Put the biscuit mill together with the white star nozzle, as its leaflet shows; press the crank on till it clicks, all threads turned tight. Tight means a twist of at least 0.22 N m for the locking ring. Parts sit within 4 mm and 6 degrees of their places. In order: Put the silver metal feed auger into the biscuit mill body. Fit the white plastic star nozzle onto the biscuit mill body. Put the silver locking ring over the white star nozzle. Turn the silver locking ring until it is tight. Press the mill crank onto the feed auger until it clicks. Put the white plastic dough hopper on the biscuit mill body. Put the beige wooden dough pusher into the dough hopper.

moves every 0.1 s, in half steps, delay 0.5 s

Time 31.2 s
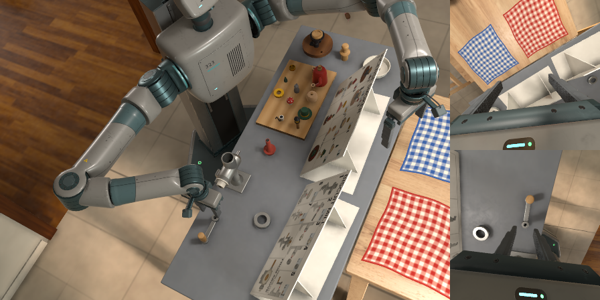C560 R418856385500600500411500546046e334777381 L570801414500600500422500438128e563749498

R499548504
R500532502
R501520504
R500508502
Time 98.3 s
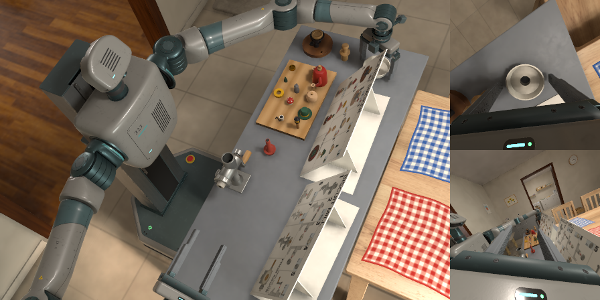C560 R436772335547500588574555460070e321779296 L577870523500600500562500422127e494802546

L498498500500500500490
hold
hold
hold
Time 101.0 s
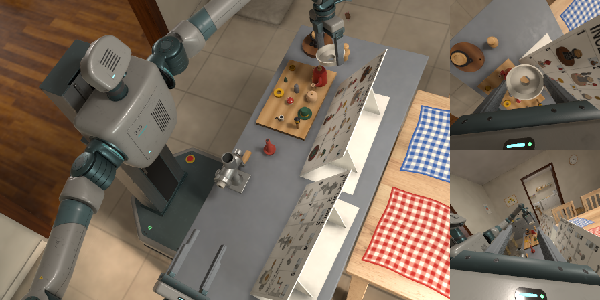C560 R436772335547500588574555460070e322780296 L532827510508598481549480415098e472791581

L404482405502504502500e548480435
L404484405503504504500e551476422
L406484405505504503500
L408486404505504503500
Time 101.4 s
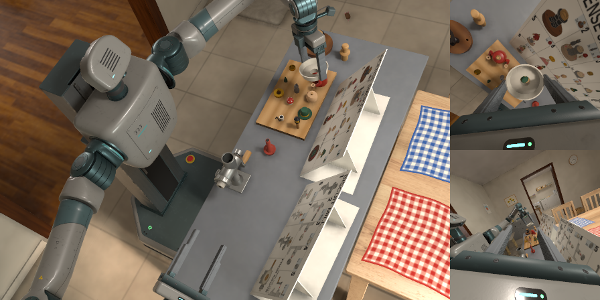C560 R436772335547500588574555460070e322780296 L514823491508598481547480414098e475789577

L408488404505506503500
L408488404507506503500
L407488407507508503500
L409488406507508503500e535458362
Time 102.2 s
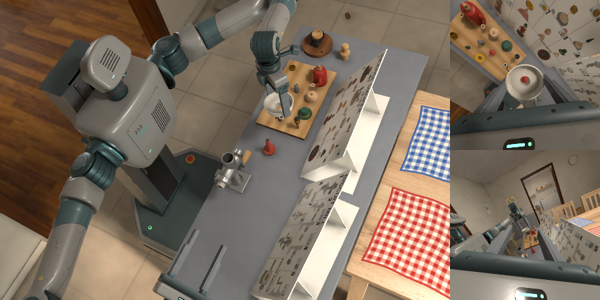C560 R436773335547500588574555460070e321779296 L482818457505599487543486411098e493781547

L426492424509512505500e494474373
L436496436509512503500
L452502456507512503500
L465506474
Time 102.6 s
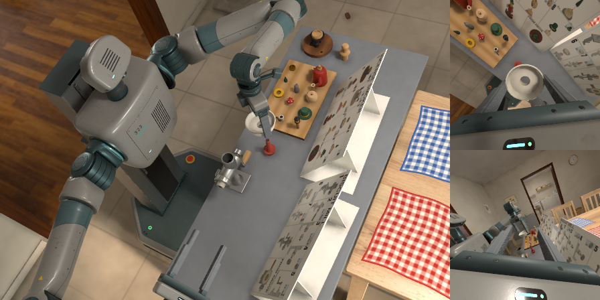C560 R436772335547500588574555461070e321779296 L466816440503600492538492408098e498771523

L478510490500506502500
L487510498
hold
L496502503
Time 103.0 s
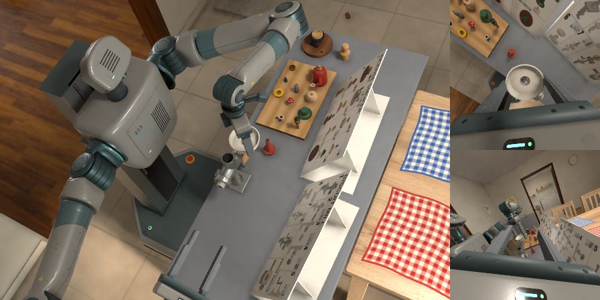C560 R436773335547500588574555461070e321780296 L453815426501600499531499405098e498764499

hold
hold
hold
hold
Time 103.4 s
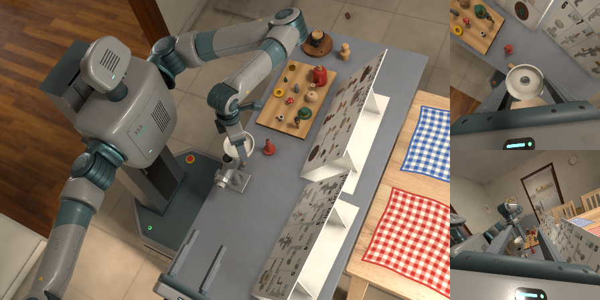C560 R436772335547500588574555461070e321780296 L449817424500600500528500404098e497764493

hold
hold
hold
L501498504
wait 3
L492500501504500499500e498494490
L484502499506500501500e491478481
L468504493513500504500e483466462
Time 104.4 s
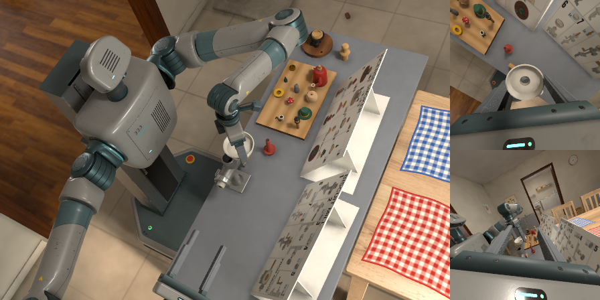C560 R436773335547500588574555461070e321780296 L449818424500600500528500404098e497764492

L456508489517500505500e480470445
L450512490519500507500
L450514490519500505500
L462516494513500504500
L475518496509500503500
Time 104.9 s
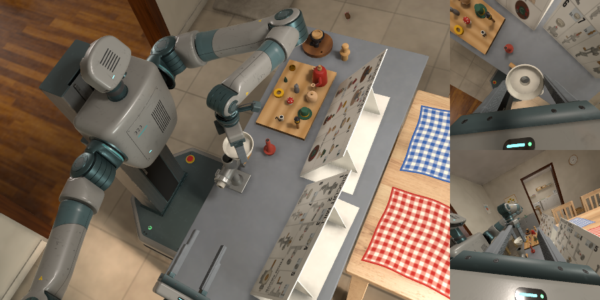C560 R436772335547500588574555460070e321779296 L448818424500600501528502404098e497763491

L489516498
L499512494
L501506494492500499500
L501504496485500496500
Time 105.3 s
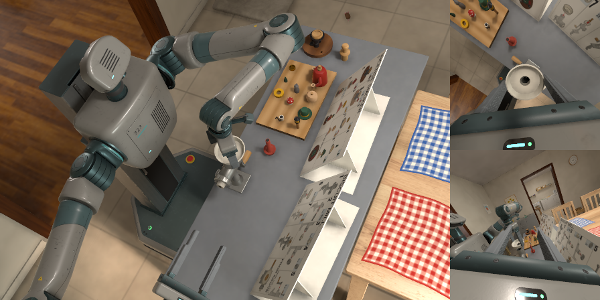C560 R436773335547500588574555461070e321779296 L440820421496599513528513405098e493759481

L498502502477500494500
L498504502474500492500
L498510502479500494500
L498514502487500496500
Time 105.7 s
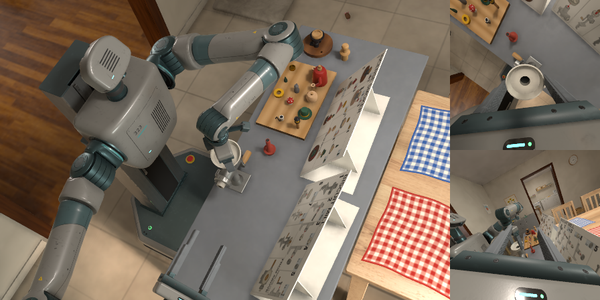C560 R436772335547500588574555461070e321779296 L437823420495598517527517405098e492760476

L498514502
L498512502
hold
L498502502
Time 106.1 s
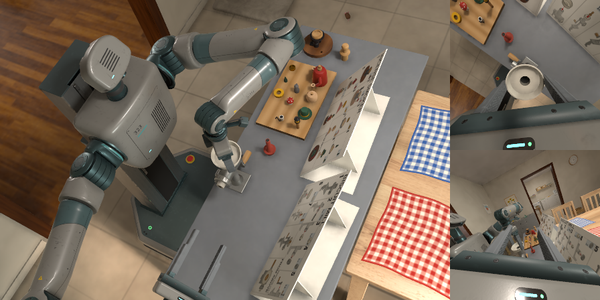C560 R436772335547500588574555460070e321779296 L438824420498600506528506404098e493760480

hold
hold
L498502502500500500515
hold
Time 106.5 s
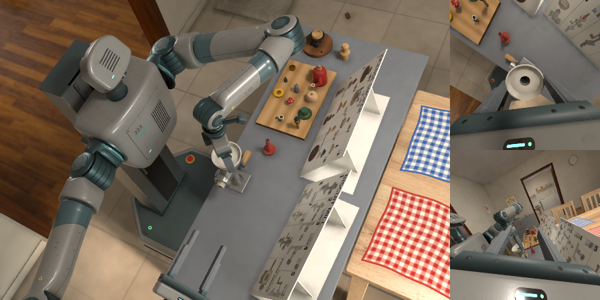C560 R436773335547500588574555460070e321779296 L437826420500600501528501404098e494761482

hold
hold
hold
hold
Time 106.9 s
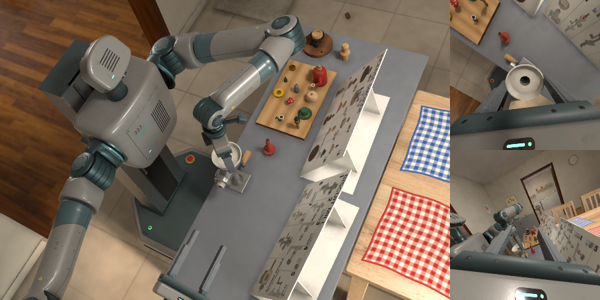C560 R436773335547500588574555461070e321779296 L437827420500600500528500404103e494761483

L498490502
L498482502
L498468502
L503460506
L523460516498502498500
L546470531496504499500
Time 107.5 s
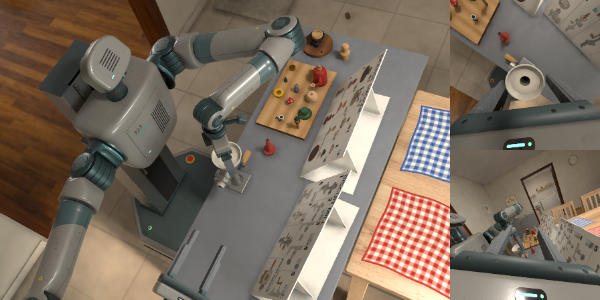C560 R436772335547500588574555460070e321779296 L437827420500600500528500404113e494761482

L573478548494506499500
L592480563493508497500
L602482576493508497500
L604488584495506497500
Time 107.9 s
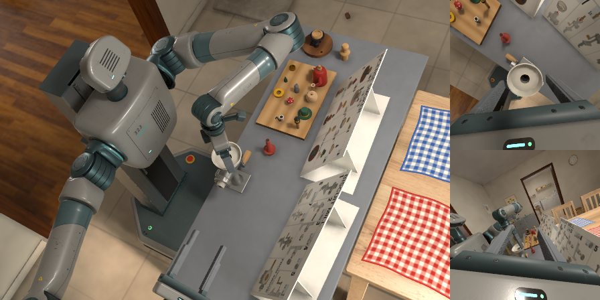C560 R436772335547500588574555461070e321779296 L438822420500600500528500404113e494759483

L599496590497506496500
L596504595497504496460
L590512598497504496460
L587520603498504498460
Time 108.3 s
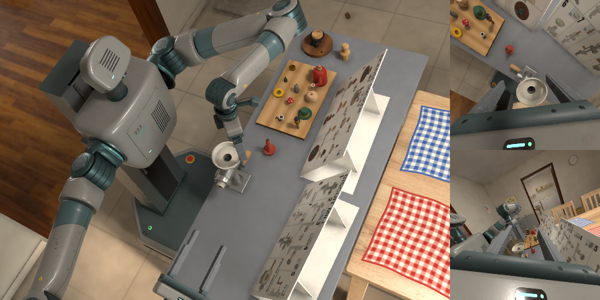C560 R436773335547500588574555460070e321779296 L451817429501600496524496403113e497760498

L583526605500504498470
L580530608
L575534607500502498500
L574536609
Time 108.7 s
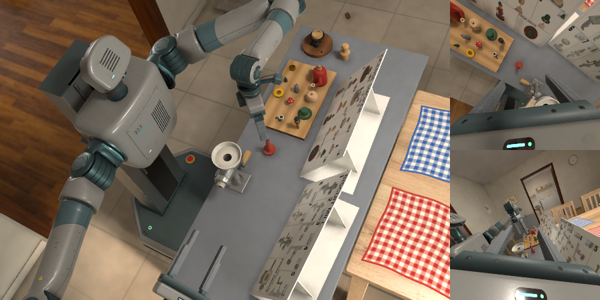C560 R436772335547500588574555460070e321779296 L469817444502600494520493402095e498766523

L574536609502502498500
L576534609502502498500
L575534607502504498500
L577532606
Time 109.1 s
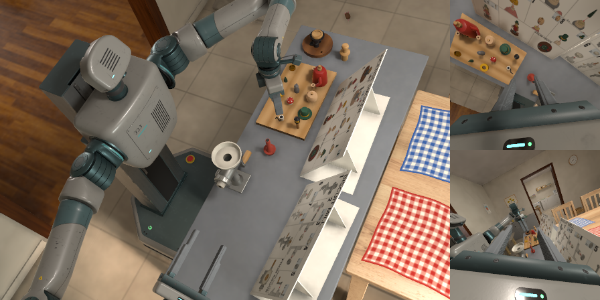C560 R436772335547500588574555460070e321779296 L483822463502600493518492402050e493776546

L581528606502502500500
L583526603504502499500e460514550
L586524601e468506536
L586524601504502499500
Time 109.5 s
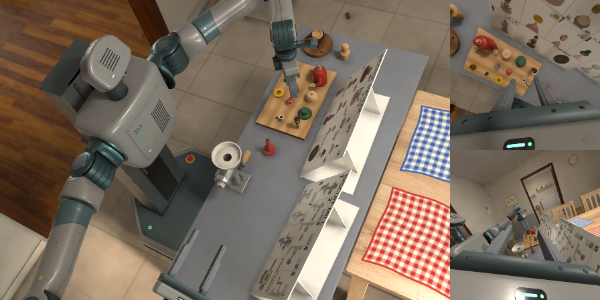C560 R436772335547500588574555460070e321779296 L497828482503600492516492402050e484784566

L586522601504500499500
L586522601504500499500
L588522600506500499500
L588522600506500499500
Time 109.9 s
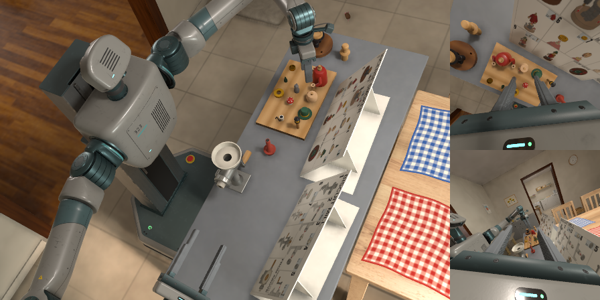C560 R436772335547500588574555460070e321779296 L511834500502600493515493401050e475788578

L588520596506498499500
L583520593506498501500
L573516581
L560514567506500499500e519496479
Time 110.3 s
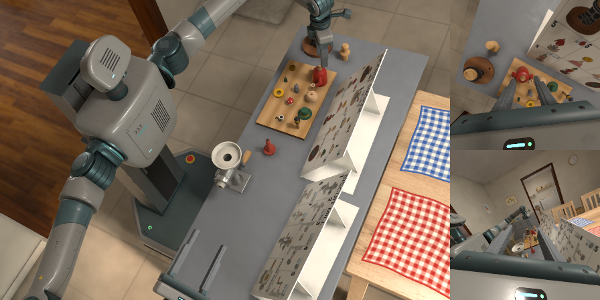C560 R436772335547500588574555460070e321779296 L527838518501600495514495401050e470789583

L542516545
L525518526
L512516510
L505514503502500500500
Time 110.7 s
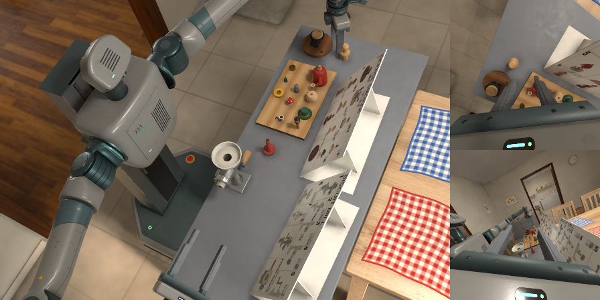C560 R436772336547500588574555460070e321779296 L542842536500600498515498401050e471791582

hold
hold
L498498498
hold
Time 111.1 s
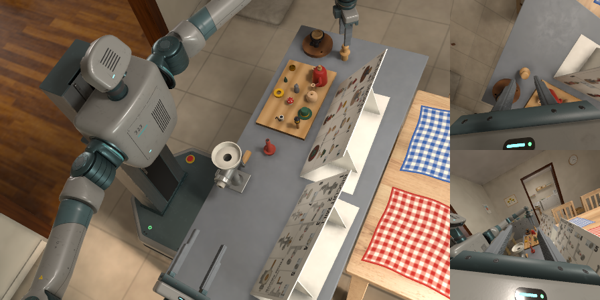C560 R436772336547500588574555460070e321780296 L549846544500600499515499401050e473790580

hold
hold
hold
L498498498
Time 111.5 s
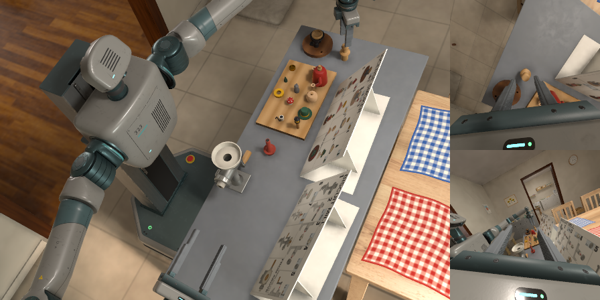C560 R436772336547500588574555460070e321779296 L550847544500600500515500401050e473791580

L497496496
hold
hold
L496498501
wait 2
L498510500
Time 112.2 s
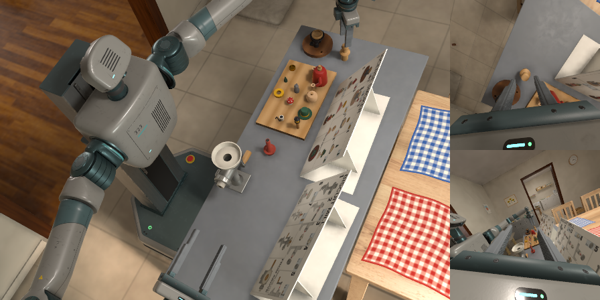C560 R436772336547500588574555460070e321780296 L550847543500600500515500401050e473791580

L498522500
L498538502
L498548502
L498548502
L498542500
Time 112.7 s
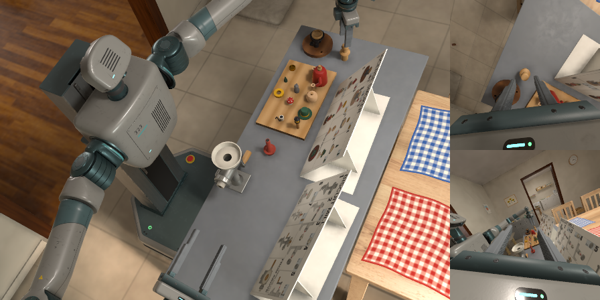C560 R436772336547500588574555460070e321780296 L549847543500600500515500401050e473791580

L498528500
L498518500
hold
hold
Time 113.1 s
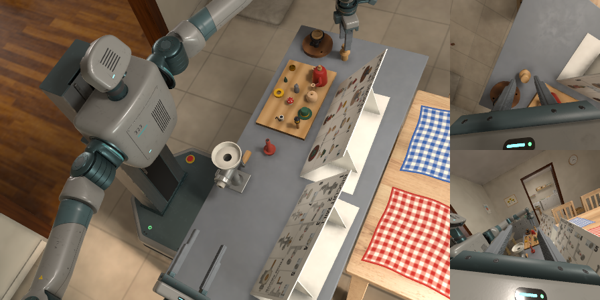C560 R436772336547500588574555460070e321780296 L549853543500600500515500401050e473792580

hold
L500498500500500498460
L500498500500500498460
L498498500500500500462
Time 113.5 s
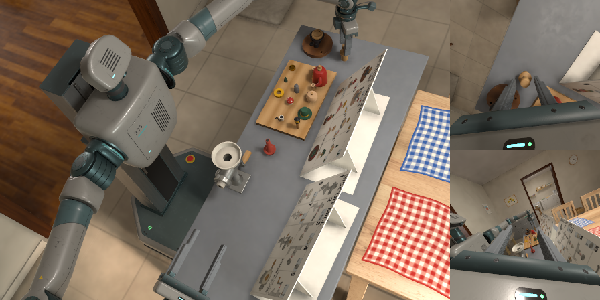C560 R436772336547500588574555460070e321779296 L549859543500600500515500401050e473794580

hold
hold
hold
L498490500
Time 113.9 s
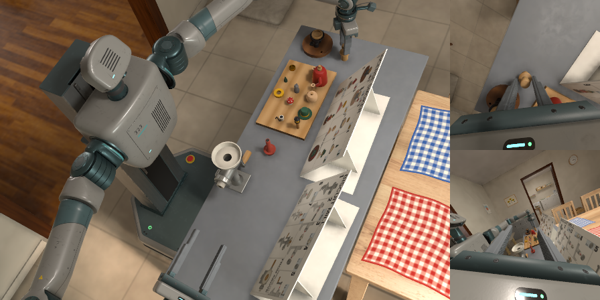C560 R436772336547500588574555460070e321779296 L550860543500600500515500401026e473794581

L498480500
L498464498500500498500
L497454492498502498500
L489444471495502495500
L481440447493504493500
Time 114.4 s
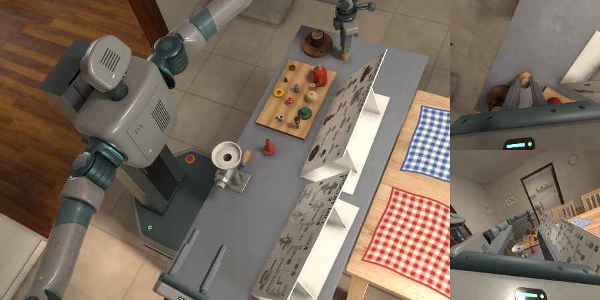C560 R436772336547500588574555460070e321780296 L550860543500600500515500401026e473794580

L472430422492504491500
L466424408493502493500e507480491
L461420401491502493500e510478488
L456418398491502495500e517480481
